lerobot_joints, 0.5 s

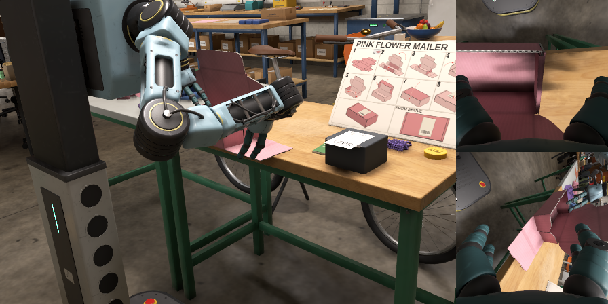R joints -49 30 40 130 103 -84 -66, 265 -269 927, 24 80 -55, 40 44 80, 112, tips 18 -73 127, 19 73 127, -19 73 127, -19 -73 127. L joints 39 34 -52 119 48 -107 -35, 410 114 907, 13 -1 -99, 13 99 0, 112, tips 18 93 114, 19 -94 113, -19 -93 114, -19 92 115. Torso joints 722. Base. Camera -555 -1031 1282, 66 67 -35, 69 -72 -7
{"right_j1.pos": -48.8, "right_j2.pos": 29.6, "right_j3.pos": 40.2, "right_j4.pos": 129.5, "right_j5.pos": 103.0, "right_j6.pos": -84.5, "right_j7.pos": -65.5, "right_grip.pos": 100, "right_thumb_x.pos": 18.3, "right_thumb_y.pos": -72.5, "right_thumb_z.pos": 127.2, "right_index_x.pos": 18.6, "right_index_y.pos": 72.6, "right_index_z.pos": 126.8, "right_middle_x.pos": -18.6, "right_middle_y.pos": 73.1, "right_middle_z.pos": 126.9, "right_ring_x.pos": -18.6, "right_ring_y.pos": -72.8, "right_ring_z.pos": 127.1, "left_j1.pos": 39.1, "left_j2.pos": 33.7, "left_j3.pos": -52.4, "left_j4.pos": 119.0, "left_j5.pos": 48.0, "left_j6.pos": -106.6, "left_j7.pos": -35.1, "left_grip.pos": 100, "left_thumb_x.pos": 18.5, "left_thumb_y.pos": 93.1, "left_thumb_z.pos": 113.8, "left_index_x.pos": 18.6, "left_index_y.pos": -94.1, "left_index_z.pos": 113.0, "left_middle_x.pos": -18.6, "left_middle_y.pos": -92.7, "left_middle_z.pos": 114.2, "left_ring_x.pos": -18.6, "left_ring_y.pos": 92.2, "left_ring_z.pos": 114.6, "t1.pos": 722.3, "forward.pos": 0.0, "left.pos": 0.0, "turn_left.pos": 0.0}

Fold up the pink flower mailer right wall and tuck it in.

{"right_j1.pos": -52.3, "right_j2.pos": 27.8, "right_j3.pos": 44.7, "right_j4.pos": 129.8, "right_j5.pos": 101.3, "right_j6.pos": -86.0, "right_j7.pos": -66.5, "right_grip.pos": 100, "right_thumb_x.pos": 18.3, "right_thumb_y.pos": -72.7, "right_thumb_z.pos": 127.1, "right_index_x.pos": 18.6, "right_index_y.pos": 72.7, "right_index_z.pos": 126.7, "right_middle_x.pos": -18.6, "right_middle_y.pos": 72.5, "right_middle_z.pos": 126.9, "right_ring_x.pos": -18.6, "right_ring_y.pos": -72.8, "right_ring_z.pos": 127.0, "left_j1.pos": 39.2, "left_j2.pos": 33.7, "left_j3.pos": -52.5, "left_j4.pos": 118.9, "left_j5.pos": 47.9, "left_j6.pos": -106.5, "left_j7.pos": -35.1, "left_grip.pos": 100, "left_thumb_x.pos": 18.5, "left_thumb_y.pos": 94.9, "left_thumb_z.pos": 112.4, "left_index_x.pos": 18.6, "left_index_y.pos": -94.5, "left_index_z.pos": 112.6, "left_middle_x.pos": -18.6, "left_middle_y.pos": -94.4, "left_middle_z.pos": 112.5, "left_ring_x.pos": -18.6, "left_ring_y.pos": 94.3, "left_ring_z.pos": 112.5, "t1.pos": 722.3, "forward.pos": -0.2, "left.pos": 0.0, "turn_left.pos": 0.0}
